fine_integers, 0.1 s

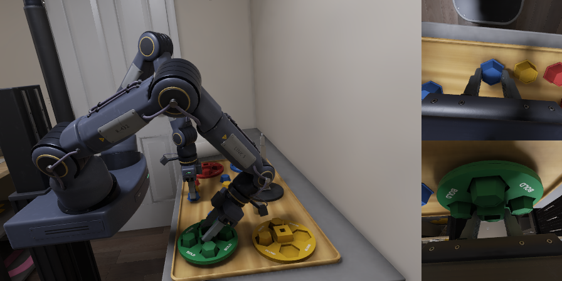R 380 -213 854, -70 -5 -71, 7 -100 0, 41. L 338 43 842, 0 0 -100, 1 100 0, 35. Base. Camera 406 -795 1289, 2 96 -29, 99 -6 -10
37980,-21281,85439,28786,1005,-11848,4140,33790,4285,84217,121,31399,8,3473,0,0,0

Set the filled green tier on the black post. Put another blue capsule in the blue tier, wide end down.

38799,-20244,89369,29168,-504,-12019,3157,34774,5556,86874,-701,31399,23,2984,7,-3,-1
